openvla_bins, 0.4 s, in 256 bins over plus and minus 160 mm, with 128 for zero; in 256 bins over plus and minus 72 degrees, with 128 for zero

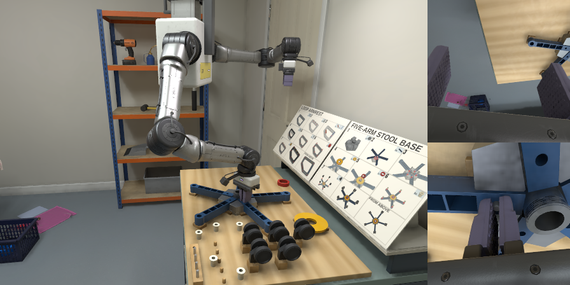R 126 219 1048, 0 95 30, -63 -23 74, 6. L 362 -293 1298, -1 96 29, -20 28 -94, 94. Base. Camera 1406, 1 -96 -29

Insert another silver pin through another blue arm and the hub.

127 126 126 128 128 128 55 128 128 128 128 128 128 255 128 128 128
